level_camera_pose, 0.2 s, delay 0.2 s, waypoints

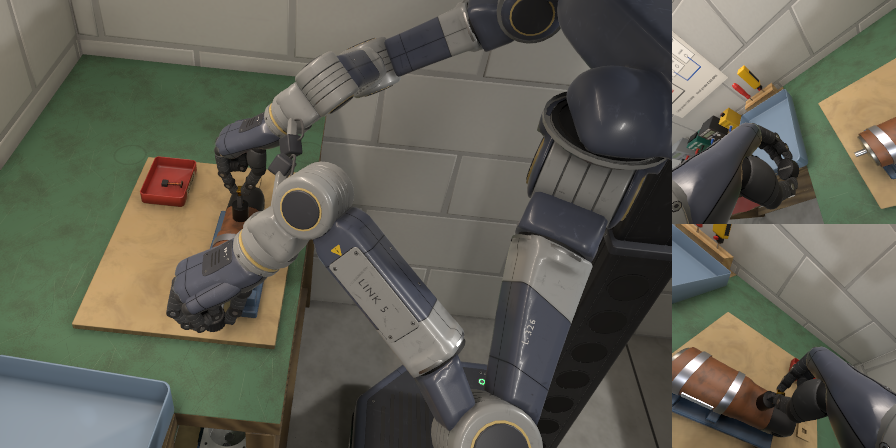R -102 675 762, -6 100 1, -99 -6 14, 0, tips 15 38 124, 16 55 125, 7 45 63, -10 43 55, -22 42 50. L -104 641 482, 0 100 0, 100 0 9, 21, tips 15 -28 124, 24 -65 125, 6 -63 125, -10 -43 56, -22 -42 51. Base. Camera 1685, 5 70 71, 100 -8 0
R474669440494600501401494514000t500500500i500500500m500500500r500500500l500500500 L474660370500600500600500509021t500500500i500500500m500500500r500500500l500500500 B500500500

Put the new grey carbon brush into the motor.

R474670440494600501401494515000t502513495i502488495m500499500l501499501 L474660370500600500600500509006t501481494i498509497m501509497l501501501
